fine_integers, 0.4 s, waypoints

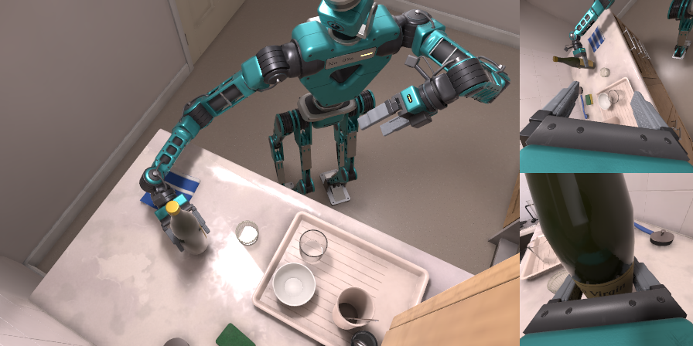R 440 -582 1016, 89 35 -29, 36 -93 0, 76. L 407 -84 1307, -15 -69 -71, -8 72 -69, 94. Camera 832 -450 2069, -45 9 -89, 28 96 -5
43963,-58231,101608,-23200,-4328,-17186,7581,40728,-8444,130663,194,-27541,11158,9400

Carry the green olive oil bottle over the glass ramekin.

43898,-58154,104536,-23202,-4350,-17201,6615,40647,-8334,130707,187,-27543,11176,9400
